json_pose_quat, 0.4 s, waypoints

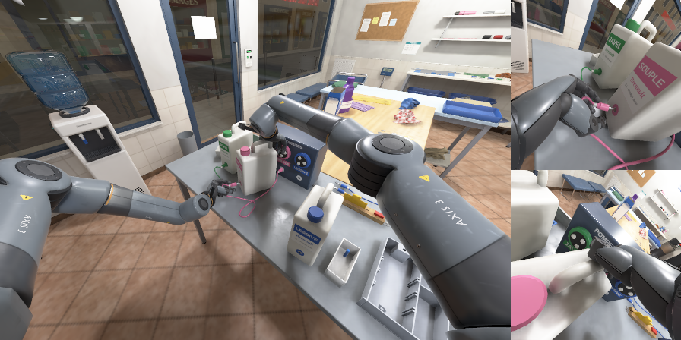R 747 -39 1062, -1 -1 -100, 86 -50 0, 0, tips 56 89 67, 27 82 126, 6 88 124, -16 88 120. L 664 136 934, 50 -70 -51, -78 -62 8, 23, tips 20 -29 122, 26 -76 126, 6 -60 123, -13 -40 66. Base. Camera 136 2 1476, 77 4 -63, 4 -100 0
{"right": {"position": [0.747, -0.039, 1.062], "rotation": [0.003, 0.867, 0.498, -0.008], "gripper": 0.000, "thumb": [0.056, 0.089, 0.067], "index": [0.027, 0.082, 0.126], "middle": [0.006, 0.088, 0.124], "ring": [-0.016, 0.088, 0.120]}, "left": {"position": [0.664, 0.136, 0.934], "rotation": [0.247, 0.790, -0.363, 0.429], "gripper": 0.023, "thumb": [0.020, -0.029, 0.122], "index": [0.026, -0.076, 0.126], "middle": [0.006, -0.060, 0.123], "ring": [-0.013, -0.040, 0.066]}, "base": [0.000, 0.000, 0.000]}

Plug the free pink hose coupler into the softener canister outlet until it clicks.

{"right": {"position": [0.744, -0.030, 1.062], "rotation": [0.002, 0.861, 0.508, -0.006], "thumb": [0.055, 0.089, 0.067], "index": [0.025, 0.070, 0.124], "middle": [0.006, 0.087, 0.124], "ring": [-0.016, 0.089, 0.120]}, "left": {"rotation": [0.248, 0.789, -0.365, 0.428], "gripper": 0.024, "thumb": [0.020, -0.031, 0.122], "index": [0.025, -0.064, 0.124], "middle": [0.006, -0.079, 0.127], "ring": [-0.013, -0.040, 0.067]}}
